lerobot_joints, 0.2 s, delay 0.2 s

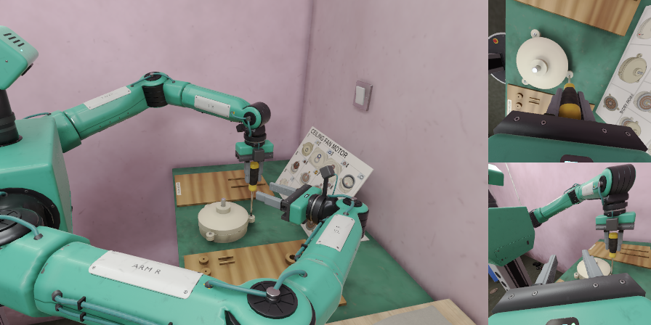R joints 89 48 -97 80 0 82 -97, 590 -163 262, -42 91 -3, 91 42 1, 50. L joints 107 16 -106 76 -71 84 -43, 667 44 189, 0 0 -100, 99 -16 0, 29. Torso joints 624. Base. Camera 207 -744 651, 43 80 -41, 88 -47 2
{"right_j1.pos": 89.4, "right_j2.pos": 47.6, "right_j3.pos": -96.8, "right_j4.pos": 80.4, "right_j5.pos": -0.2, "right_j6.pos": 82.1, "right_j7.pos": -97.4, "right_grip.pos": 46, "left_j1.pos": 107.5, "left_j2.pos": 15.9, "left_j3.pos": -106.3, "left_j4.pos": 75.8, "left_j5.pos": -71.0, "left_j6.pos": 83.7, "left_j7.pos": -42.7, "left_grip.pos": 26, "t1.pos": 623.7, "forward.pos": 0.0, "left.pos": 0.0, "turn_left.pos": 0.0}

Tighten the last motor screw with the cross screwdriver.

{"right_j1.pos": 89.4, "right_j2.pos": 47.6, "right_j3.pos": -96.8, "right_j4.pos": 80.3, "right_j5.pos": -0.2, "right_j6.pos": 82.1, "right_j7.pos": -97.5, "right_grip.pos": 46, "left_j1.pos": 104.4, "left_j2.pos": 16.5, "left_j3.pos": -102.0, "left_j4.pos": 75.8, "left_j5.pos": -74.7, "left_j6.pos": 86.0, "left_j7.pos": -94.5, "left_grip.pos": 17, "t1.pos": 623.8, "forward.pos": 0.0, "left.pos": 0.0, "turn_left.pos": 0.0}
